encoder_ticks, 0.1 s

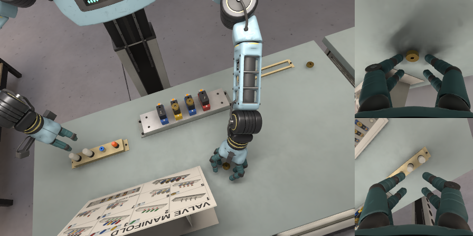R joints 45 69 -55 116 -106 90 -10, 413 -300 170, 0 0 -100, -61 -79 0, 33, tips 18 -24 131, 19 25 131, -19 25 131, -19 -24 131. L joints 69 23 -104 44 -71 38 55, 639 173 26, 30 -32 -90, 72 69 0, 41, tips 19 29 131, 19 -29 131, -19 -29 131, -19 29 131. Torso joints 844. Base. Camera 765 67 763, -45 1 -89, 29 95 -14
2563,2833,1426,3370,838,3071,1935,33,18,-24,131,19,25,131,-19,25,131,-19,-24,131,2834,2312,866,2547,1240,2477,2672,41,19,29,131,19,-29,131,-19,-29,131,-19,29,131,844,0,0,2048

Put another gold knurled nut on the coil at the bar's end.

2563,2833,1426,3370,838,3071,1935,33,18,-24,131,19,24,131,-19,25,131,-19,-24,131,2834,2314,862,2555,1236,2473,2680,42,19,29,131,19,-29,131,-19,-29,131,-19,29,131,844,0,0,2048
